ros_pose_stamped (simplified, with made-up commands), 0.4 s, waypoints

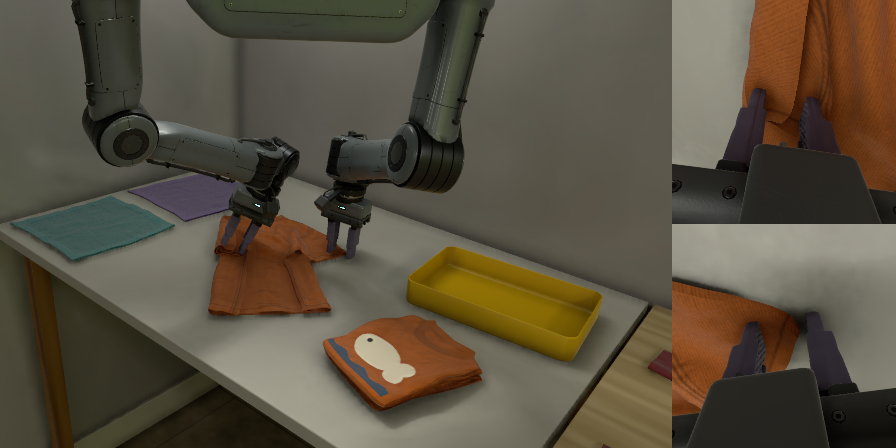R 310 -158 14, 4 5 -100, -64 -76 -6, 36. L 330 70 29, 3 42 -91, -8 -90 -42, 30. Base. Camera -877 159 612, 89 -23 -40, -22 -97 6
right_pose: {position: {x: 0.3104, y: -0.1583, z: 0.0137}, orientation: {x: -0.939, y: 0.344, z: -0.010, w: 0.030}}
right_gripper: {position: 0.0358}
left_pose: {position: {x: 0.3300, y: 0.0702, z: 0.0290}, orientation: {x: -0.975, y: 0.043, z: -0.008, w: 0.217}}
left_gripper: {position: 0.0300}
base: {forward: 0.0000, left: 0.0000, turn_left: 0.000}

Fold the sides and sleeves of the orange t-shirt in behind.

right_pose: {position: {x: 0.3156, y: -0.1522, z: 0.0125}, orientation: {x: -0.939, y: 0.342, z: -0.010, w: 0.033}}
right_gripper: {position: 0.0211}
left_pose: {position: {x: 0.3304, y: 0.0744, z: 0.0287}, orientation: {x: -0.975, y: 0.043, z: -0.008, w: 0.217}}
left_gripper: {position: 0.0200}
base: {forward: 0.0002, left: -0.0002, turn_left: 0.001}
